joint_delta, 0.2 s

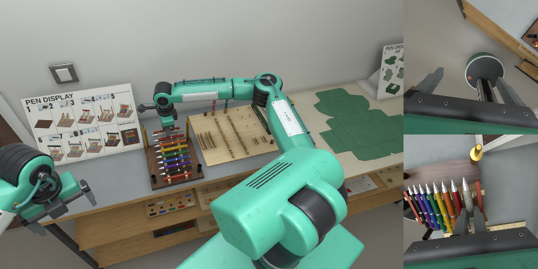R joints 98 30 -101 83 98 -83 -15, 668 -148 127, 0 0 -100, 93 -38 0, 13. L joints 122 62 -91 122 -62 105 -116, 426 283 330, 0 0 -100, 0 -100 0, 110. Torso joints 588. Camera 45 201 915, 50 -44 -75, -63 -78 4

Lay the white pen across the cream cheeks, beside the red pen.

R499501500501500501501496
